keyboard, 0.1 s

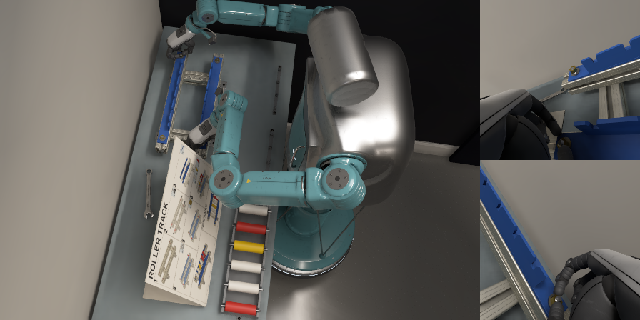R -147 1507 1098, 1 100 0, -98 1 -22, 1, tips 18 35 106, 24 57 108, 6 43 68. L -62 1505 746, 1 100 1, 86 -1 51, 9, tips 18 -30 106, 18 -64 108, 6 -44 70. Base. Camera 2365, 4 91 42, 100 -4 0

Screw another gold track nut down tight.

R> d1 e11 x1 index 0 1 1 L> d1 s1 q12 l1 x1
